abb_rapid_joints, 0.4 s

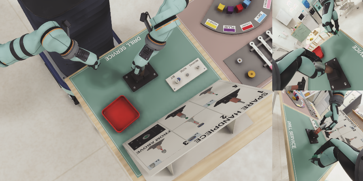R joints 24 33 -35 131 55 -99 56, 389 -86 77, 4 3 -100, 83 55 5, 2, tips 13 29 104, 13 49 105, 6 38 53. L joints 64 43 -58 96 96 -67 5, 494 43 106, 0 1 -100, -31 95 1, 17, tips 11 -24 104, 20 -53 105, 4 -54 105. Torso joints 258. Base. Camera 835 -231 1234, -24 18 -95, 58 82 1
T_ROB_R: MoveAbsJ [24.0,32.8,-35.0,131.2,54.8,-99.0,55.8], vmax, fine, tool0;
T_ROB_R: g_MoveTo 1.9;
T_ROB_R: Set_thumb [12.6,28.8,103.8];
T_ROB_R: Set_index [13.3,48.5,104.9];
T_ROB_R: Set_middle [5.6,38.1,52.8];
T_ROB_L: MoveAbsJ [63.6,43.0,-57.9,96.3,95.9,-66.9,5.3], vmax, fine, tool0;
T_ROB_L: g_MoveTo 16.9;
T_ROB_L: Set_thumb [11.3,-24.2,104.2];
T_ROB_L: Set_index [19.9,-53.5,105.5];
T_ROB_L: Set_middle [4.5,-53.8,104.7];
Set_torso [258.3];
Set_base [0.0,0.0,0.0];

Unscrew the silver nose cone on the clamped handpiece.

T_ROB_R: MoveAbsJ [24.1,32.7,-35.0,131.2,54.8,-99.1,55.9], vmax, fine, tool0;
T_ROB_R: g_MoveTo 0.0;
T_ROB_R: Set_thumb [13.0,36.3,101.9];
T_ROB_R: Set_index [14.4,40.8,102.1];
T_ROB_L: MoveAbsJ [63.7,40.0,-62.3,109.1,63.7,-88.7,85.1], vmax, fine, tool0;
T_ROB_L: g_MoveTo 1.8;
T_ROB_L: Set_thumb [14.1,-42.0,98.4];
T_ROB_L: Set_index [18.3,-44.2,102.6];
T_ROB_L: Set_middle [4.5,-46.4,101.9];
Set_base [0.0,0.1,0.0];
